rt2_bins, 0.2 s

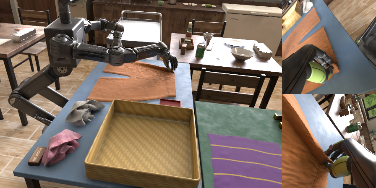R 699 -15 18, 35 -5 -93, 28 96 5, 0, tips 17 43 121, 29 56 124, 4 60 125, -12 54 122, -27 56 109. L 296 165 16, 0 -1 -100, 9 100 -1, 0, tips 18 -47 119, 22 -61 125, 4 -58 124, -12 -56 122, -28 -57 110. Base. Camera 474 -1408 667, 2 85 -52, 100 1 5

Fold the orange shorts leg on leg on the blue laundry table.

0 128 128 128 128 128 128 255 128 129 128 128 128 128 128 127 128 128 127 128 128 128 128 128 128 128 128 128 128 255 128 127 127 128 128 128 128 128 128 128 129 128 128 129 128 128 128 128
